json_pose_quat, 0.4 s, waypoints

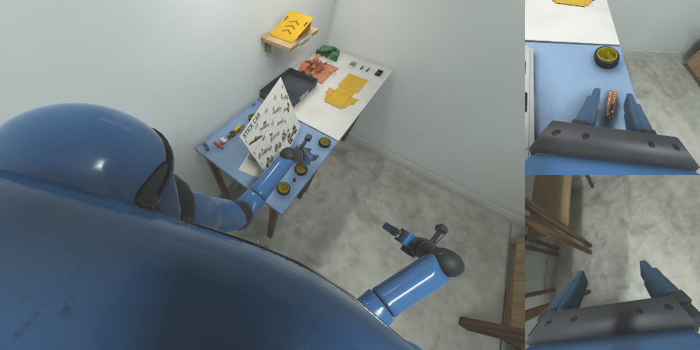R 511 -361 816, 54 13 -83, 2 -99 -14, 94. L 688 99 835, 75 -31 -58, -38 -92 0, 44. Base. Camera 88 35 1556, 43 26 -86, 52 -86 0
{"right": {"position": [0.511, -0.361, 0.816], "rotation": [0.071, -0.956, 0.011, -0.284], "gripper": 0.094}, "left": {"position": [0.688, 0.099, 0.835], "rotation": [0.090, 0.871, -0.172, 0.451], "gripper": 0.044}, "base": [0.000, 0.000, 0.000]}

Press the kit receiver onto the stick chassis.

{"left": {"position": [0.692, 0.098, 0.822], "rotation": [0.091, 0.871, -0.175, 0.451]}}
